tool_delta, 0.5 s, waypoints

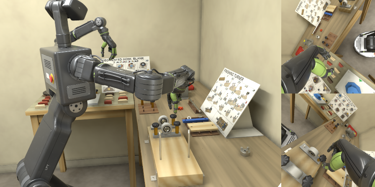R 139 438 1140, -1 100 0, -28 0 96, 26, tips 15 18 124, 15 75 126, 7 44 74, -10 40 66, -21 39 60. L -235 234 1623, -33 94 11, -89 -34 29, 40, tips 15 -19 124, 23 -75 126, 6 -74 125, -10 -41 66, -21 -39 60. Base. Camera 1407, -1 29 96, 100 5 0

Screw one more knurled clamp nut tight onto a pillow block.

R507501384522505561500t500500500i500500500m500500500r500500500l500500500 L500500500t499500500r500500500l500500500 B500500500
